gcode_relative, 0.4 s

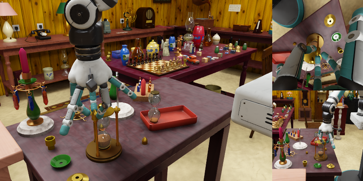R 457 365 160, 4 -6 -100, 99 14 3, 22, tips 0 -19 146, 113 -36 129, 11 15 146, -11 15 147, -113 -37 129. Camera -24 628 433, 71 -60 -37, -65 -76 0

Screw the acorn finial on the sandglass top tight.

G91 G1 X-0.4 Y-0.2 Z-0.6 A0.2 B0.2 C0.3 S14.5
M100 (thumb) 0.0 5.1 0.0
M100 (middle) -2.3 -3.8 -0.1
M100 (ring) 3.3 -4.4 -0.1
